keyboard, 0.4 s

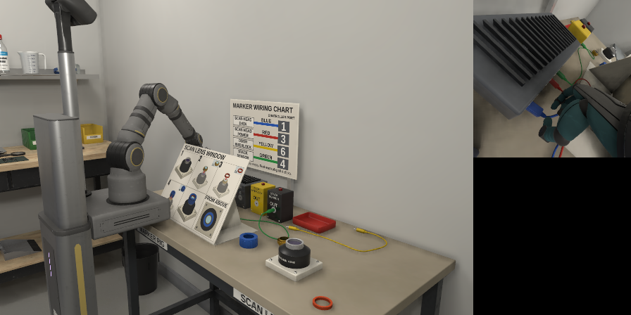R -134 478 1605, -11 96 24, 61 26 -75, 9, tips 15 24 90, 15 55 91, 5 36 62. Base. Camera 531, 0 21 98, 100 0 0

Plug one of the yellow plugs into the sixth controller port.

> f9 w2 x1
